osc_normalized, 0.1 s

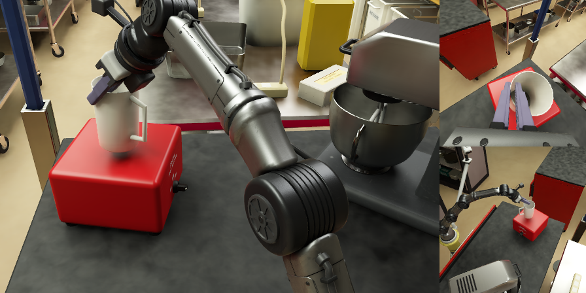R 604 280 266, 53 47 -71, 67 -74 0, 9. Camera -64 215 604, 81 -18 -56, -20 -98 2

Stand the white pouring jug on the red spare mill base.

[0.000, 0.001, -0.039, 0.000, 0.000, 0.000, 0.84]
